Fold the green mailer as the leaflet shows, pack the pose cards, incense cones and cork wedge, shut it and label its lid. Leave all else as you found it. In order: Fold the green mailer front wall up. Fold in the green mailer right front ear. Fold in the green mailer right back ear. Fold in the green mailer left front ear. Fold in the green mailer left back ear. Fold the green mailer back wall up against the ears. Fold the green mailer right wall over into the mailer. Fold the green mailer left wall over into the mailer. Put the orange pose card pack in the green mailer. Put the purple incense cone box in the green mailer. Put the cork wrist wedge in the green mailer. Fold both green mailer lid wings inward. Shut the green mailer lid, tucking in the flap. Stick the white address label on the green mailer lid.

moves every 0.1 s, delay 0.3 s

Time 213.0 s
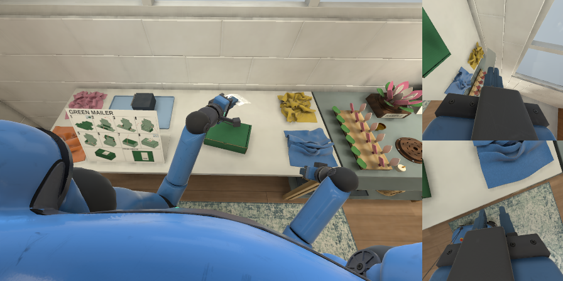C561 R605676308509591541598500478030e553653226 L523623364558534575524406524000e458652265 E513560

R485499517500495499500 L501521500500493500500
R473500533501490499492 L503540500500486500500
R468499540501487499500 L504548500500483500500
R466499541501487499496 L504548499500483500500
R466499541501487499500 L503549499500483500500
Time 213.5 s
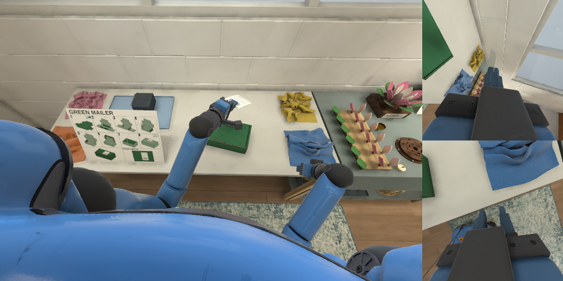C561 R599676316507590542599499486022e555653228 L524633364549534580521406527000e456653260 E513560

R466499541501487499497 L502549499500482500500
R466498541501487499500 L502548498500482500500
R466498541501487499496 L503544498500484500500
R467499540501487499500 L501530499500490500500
R467499540501487499497 L500516500
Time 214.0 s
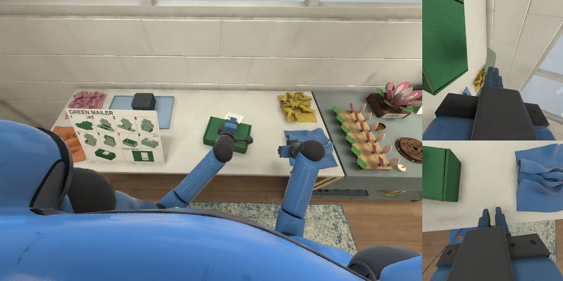C561 R580676338499590544599496511015e560653241 L526660364519534592512406532000e456653257 E513560

R466498540501487500500 L499506500
R465498540501487499500
R466499540501487499500
R467499540501487499493
R467498540501488499500
